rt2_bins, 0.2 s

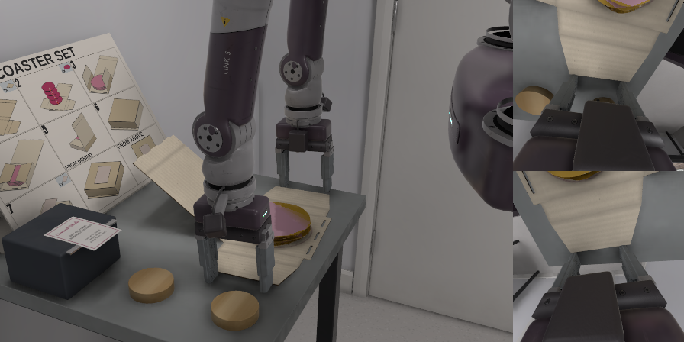R 393 -242 866, -7 2 -100, 100 -4 -7, 75. L 408 90 865, -7 -1 -100, -100 4 7, 75. Base. Camera 165 723 1340, 29 -86 -42, -95 -32 0

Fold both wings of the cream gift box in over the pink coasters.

0 128 128 129 128 125 134 52 128 129 128 128 125 122 52 128 128 128
